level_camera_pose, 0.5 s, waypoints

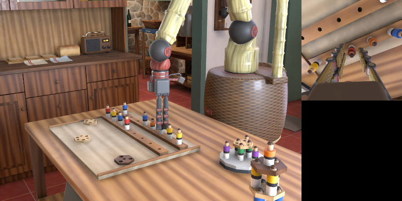R 31 466 1309, 0 100 0, -18 0 98, 34. Base. Camera 537, 0 28 96, 100 2 0
R508616577500600500482500598034 B500500500

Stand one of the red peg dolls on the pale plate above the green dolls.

R508618578500600500482500598000
